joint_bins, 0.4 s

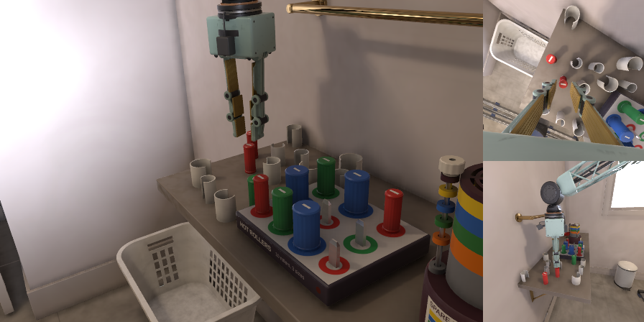R joints -3 67 46 0 67 -18, 1095 45 111, 0 0 -100, 35 -94 0, 39. Torso joints 154. Camera 635 -748 439, 44 80 -41, 86 -51 -7

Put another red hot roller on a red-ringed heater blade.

128 133 131 128 119 128 57 128
